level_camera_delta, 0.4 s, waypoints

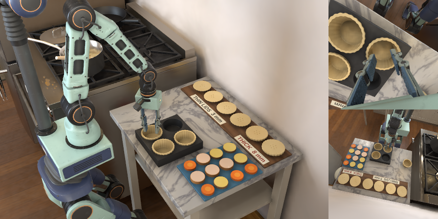R -100 1066 1242, 0 100 1, -96 0 28, 40. Base. Camera 1941, -3 62 79, 100 4 0

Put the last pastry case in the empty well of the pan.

R499483518500500500500 B500500500
